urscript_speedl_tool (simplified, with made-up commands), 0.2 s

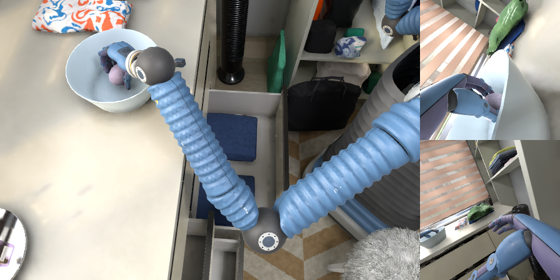R 426 639 1011, -70 36 -62, -68 -9 72, 116, tips 15 -27 139, 23 111 142, 6 111 142, -11 111 137. L -263 751 608, -40 91 12, 57 35 -74, 53, tips 15 -5 144, 23 -73 143, 6 -73 143, -11 -67 138. Camera 1743, -2 88 47, 100 2 0

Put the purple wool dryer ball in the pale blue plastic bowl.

right: speedl(in_tool([0.000, 0.000, 0.000, 0.00, 0.00, 0.00]), a=5)
right: rq_move(0)
right: set_thumb([0.000, 0.000, 0.000])
right: set_index([0.000, 0.000, 0.000])
right: set_middle([0.000, 0.000, 0.000])
right: set_ring([0.000, 0.000, 0.000])
left: speedl(in_tool([0.001, -0.001, -0.007, 0.00, 0.00, 0.00]), a=5)
left: rq_move(139)
left: set_thumb([0.000, 0.000, 0.000])
left: set_index([0.000, -0.006, -0.005])
left: set_middle([0.000, -0.005, -0.005])
left: set_ring([0.000, -0.005, -0.005])
